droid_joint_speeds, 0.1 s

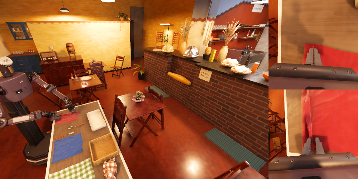R joints 25 22 -38 84 -67 -25 77, 470 5 35, 8 61 -79, 51 -70 -50, 14. L joints 58 -7 -38 18 -35 -82 91, 631 140 25, -1 44 -90, 55 -75 -37, 2. Torso joints 790. Base. Camera 1619 -957 1065, -14 86 -49, 99 15 -1

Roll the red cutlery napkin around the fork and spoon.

[0.04, 0.07, 0.07, 0.05, -0.12, 0.05, 0.07, 0.87, 0.00, 0.00, 0.00, 0.00, 0.00, 0.00, 0.00, 0.97, 0.000, 0.000, 0.000, 0.00]
